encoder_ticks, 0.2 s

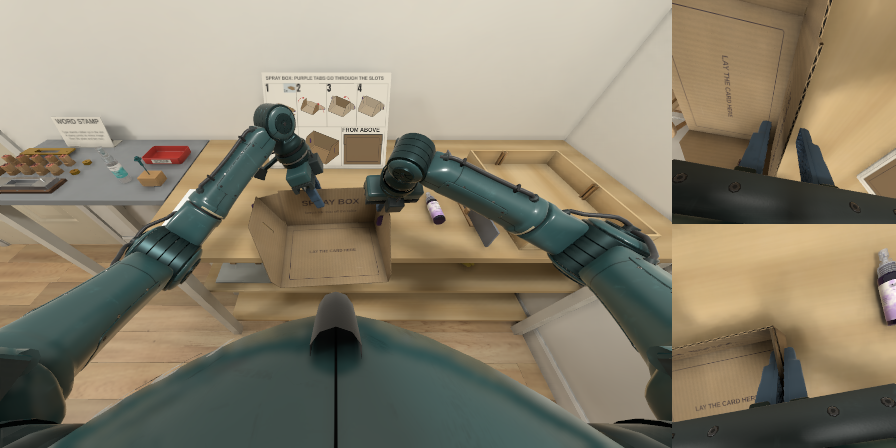R joints 61 32 -64 108 47 -94 60, 511 -115 876, 42 2 -91, 6 -100 0, 3. L joints 55 11 -39 79 57 -102 -44, 537 43 881, 3 -35 -94, 100 4 2, 30. Torso joints 342. Base. Head 0 49. Camera 108 0 1267, 66 0 -75, 0 -100 0
2740,2416,1321,3271,2582,983,2726,3,2674,2179,1606,2948,2699,889,1553,30,342,0,0,2048,2048,2601

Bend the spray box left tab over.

2740,2416,1321,3271,2582,983,2726,0,2678,2180,1609,2949,2702,885,1553,30,342,0,0,2048,2048,2600
